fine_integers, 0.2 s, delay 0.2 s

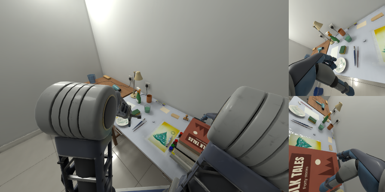R 496 -381 346, 0 0 -100, 100 0 0, 81, tips 13 -10 103, 18 89 104, 3 90 105, -11 90 102. L 634 76 267, 0 0 -100, -100 0 0, 74, tips 13 10 103, 15 -89 104, 3 -64 100, -11 -68 102. Camera 150 -5 795, 83 -4 -56, -5 -100 0
49584,-38142,34628,-22196,-22202,22,8060,1251,-1033,10330,1776,8897,10428,329,8961,10529,-1056,8988,10219,63411,7561,26699,22205,-22205,-29,7406,1258,1032,10330,1518,-8886,10413,322,-6383,10021,-1081,-6829,10217

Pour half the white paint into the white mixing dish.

49588,-38134,34629,-22203,-22204,12,8060,1251,-1033,10330,1776,8897,10428,329,8961,10529,-1056,8988,10219,63395,7572,26708,22208,-22215,-13,6056,1259,1026,10333,1360,-8898,10427,523,-3587,6444,-845,-3250,5863
